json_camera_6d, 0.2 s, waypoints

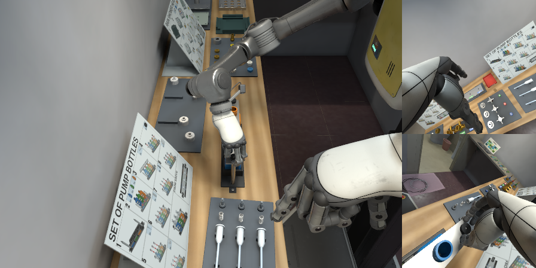R 101 65 1015, 4 71 71, 36 65 -67, 29, tips 15 26 134, 25 70 134, 7 73 134, -11 46 62. L 159 102 417, 4 71 70, 100 0 -6, 74, tips 9 10 133, 16 -112 134, 6 -47 80, -11 -44 72. Base. Camera 1760, -4 -71 -70
{"right": {"position": [0.101, 0.065, 1.015], "rotation": [0.933, -0.277, 0.230, 0.358, 0.652, -0.668], "gripper": 0.029, "thumb": [0.015, 0.026, 0.134], "index": [0.025, 0.070, 0.134], "middle": [0.007, 0.073, 0.134], "ring": [-0.011, 0.046, 0.062]}, "left": {"position": [0.159, 0.102, 0.417], "rotation": [0.043, -0.704, 0.709, 0.998, 0.002, -0.060], "gripper": 0.074, "thumb": [0.009, 0.010, 0.133], "index": [0.016, -0.112, 0.134], "middle": [0.006, -0.047, 0.080], "ring": [-0.011, -0.044, 0.072]}, "base": [0.000, 0.000, 0.000]}

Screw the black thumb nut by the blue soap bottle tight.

{"right": {"position": [0.102, 0.065, 1.013], "rotation": [0.668, -0.542, 0.509, 0.743, 0.451, -0.494], "gripper": 0.034, "thumb": [0.015, 0.026, 0.134], "index": [0.025, 0.077, 0.135], "middle": [0.007, 0.075, 0.135], "ring": [-0.011, 0.044, 0.069]}, "left": {"position": [0.159, 0.102, 0.417], "rotation": [0.044, -0.704, 0.709, 0.998, 0.003, -0.059], "gripper": 0.074, "thumb": [0.009, 0.010, 0.133], "index": [0.017, -0.113, 0.135], "middle": [0.006, -0.047, 0.081], "ring": [-0.011, -0.044, 0.072]}, "base": [0.000, 0.000, 0.000]}
